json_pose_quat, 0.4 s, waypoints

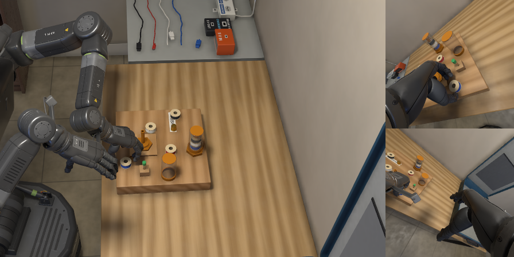R 461 -243 307, 0 0 -100, 99 17 0, 96, tips 15 -12 123, 21 106 124, 4 106 125, -13 107 122, -28 104 102. L 505 -31 83, 0 0 -100, -94 -35 0, 46, tips 15 -16 124, 24 -78 126, 6 -77 125, -10 -40 66, -22 -39 60. Camera 747 -1055 1467, -2 65 -76, 99 10 5
{"right": {"position": [0.461, -0.243, 0.307], "rotation": [0.000, -0.643, -0.766, -0.002], "gripper": 0.096, "thumb": [0.015, -0.012, 0.123], "index": [0.021, 0.106, 0.124], "middle": [0.004, 0.106, 0.125], "ring": [-0.013, 0.107, 0.122], "little": [-0.028, 0.104, 0.102]}, "left": {"position": [0.505, -0.031, 0.083], "rotation": [0.000, -0.821, 0.571, 0.002], "gripper": 0.046, "thumb": [0.015, -0.016, 0.124], "index": [0.024, -0.078, 0.126], "middle": [0.006, -0.077, 0.125], "ring": [-0.010, -0.040, 0.066], "little": [-0.022, -0.039, 0.060]}}

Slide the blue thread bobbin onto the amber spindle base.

{"left": {"position": [0.505, -0.031, 0.062], "rotation": [0.000, -0.820, 0.572, 0.001], "gripper": 0.032, "thumb": [0.015, -0.023, 0.124], "index": [0.024, -0.070, 0.126], "middle": [0.006, -0.070, 0.125], "ring": [-0.010, -0.040, 0.065], "little": [-0.021, -0.039, 0.059]}}
